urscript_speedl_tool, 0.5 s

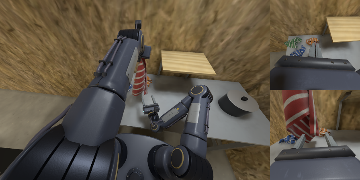R 97 594 385, -18 0 98, 98 0 18, 69. L 35 275 458, 22 65 73, 96 0 -29, 2. Base. Head 8 52. Camera 728, 0 79 61, 100 0 0

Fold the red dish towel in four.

speedl(in_tool([0.002, -0.015, 0.008, -0.32, 0.01, 0.00]), a=5) # right
rq_move(94) # right
speedl(in_tool([0.035, -0.001, 0.043, 0.00, 0.00, 0.00]), a=5) # left
rq_move(255) # left
set_base([0.000, 0.000, 0.000])
set_head([0.00, 0.00])
